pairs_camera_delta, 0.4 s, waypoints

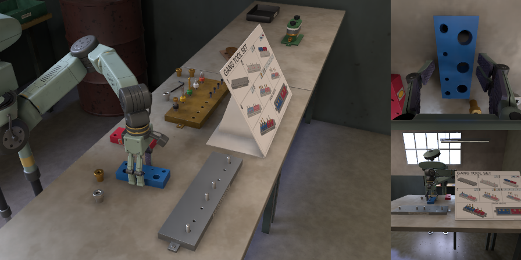R -155 121 1141, 1 83 56, -30 54 -79, 78. Base. Camera 767, -1 -83 -56

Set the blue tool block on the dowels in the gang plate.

position x=+0 y=+4 z=+2 rotation rx=-0.1 ry=+0.0 rz=-0.1 grip=-40 | base forward=+0 left=+0 turn_left=+0.0
